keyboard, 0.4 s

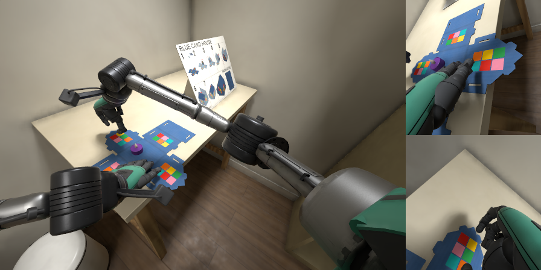R -268 336 379, 4 100 -4, -83 6 56, 35, tips 15 12 112, 15 81 112, 6 44 74, -10 40 66, -22 39 60. L -133 394 181, -1 100 -5, 4 -5 -100, 30, tips 56 -104 75, 27 -144 97, 5 -154 101, -18 -145 97, -40 -122 86. Base. Camera 1229, 6 66 75, 100 -8 0

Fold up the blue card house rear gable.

R> a25 f42 w15 e1 L> x15
